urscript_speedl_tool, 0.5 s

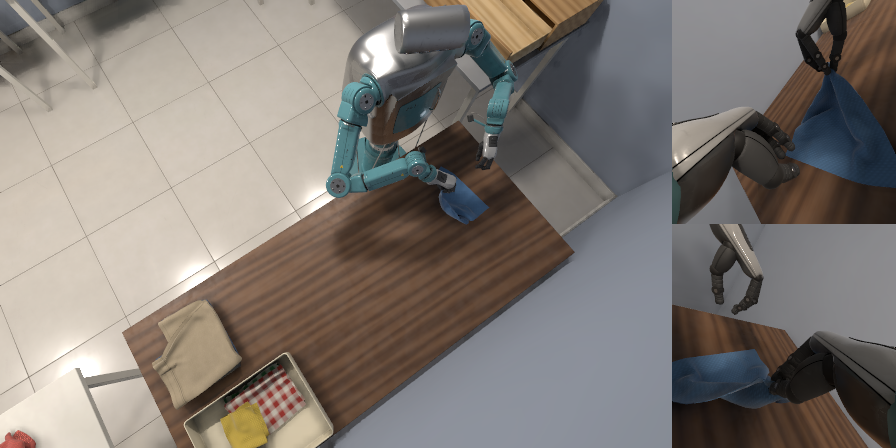R 430 1324 548, 25 97 -3, 91 -24 -33, 0, tips 15 36 125, 21 48 125, 6 48 125. L 580 1335 666, -4 99 -13, -6 13 99, 19, tips 14 -28 123, 24 -62 127, 3 -62 126. Base. Camera 1487, 0 96 29, 100 0 0

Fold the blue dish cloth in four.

speedl(in_tool([-0.021, -0.039, 0.048, -0.06, -0.02, -0.06]), a=5) # right
rq_move(255) # right
set_thumb([0.000, 0.000, 0.000]) # right
set_index([0.000, 0.000, 0.000]) # right
set_middle([0.000, 0.000, 0.000]) # right
speedl(in_tool([0.077, 0.036, 0.074, -0.10, -0.11, -0.10]), a=5) # left
rq_move(154) # left
set_thumb([0.002, -0.001, 0.000]) # left
set_index([-0.005, -0.002, -0.003]) # left
set_middle([0.002, -0.009, 0.000]) # left
set_base([0.000, 0.000, 0.000])
